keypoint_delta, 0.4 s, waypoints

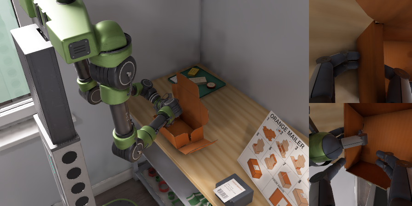R -22 1213 1468, -4 91 42, 56 37 -74, 71, tips 0 -44 145, 12 44 147, -12 44 147. L 29 1282 1534, 56 81 -17, 31 -39 -87, 8, tips 0 15 128, 12 -10 129, -12 -10 129. Base. Camera 1296, -4 60 80, 100 6 0

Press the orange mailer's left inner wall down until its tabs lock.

R500508501497498503502502496t500499500i500500500m500500500 L500504500497502506502496493t500494497i500504499m500503499 B500500500
